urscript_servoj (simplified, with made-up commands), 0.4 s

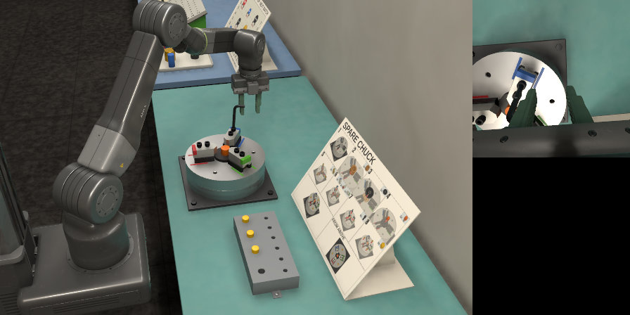R joints -47 53 56 0 72 -43, 547 422 204, 0 0 -100, 100 -1 0, 40. Torso joints 509. Base. Camera 195 -969 1051, 17 79 -59, 98 -22 0
servoj([-0.8159, 0.9200, 0.9699, -0.0009, 1.2493, -0.7469])
rq_move(163)
set_torso([0.509])
set_base([0.000, 0.000, 0.0000])

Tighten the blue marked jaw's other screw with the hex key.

servoj([-0.8184, 0.8216, 1.1621, -0.0006, 1.1569, -0.6636])
set_base([0.000, 0.000, -0.0002])
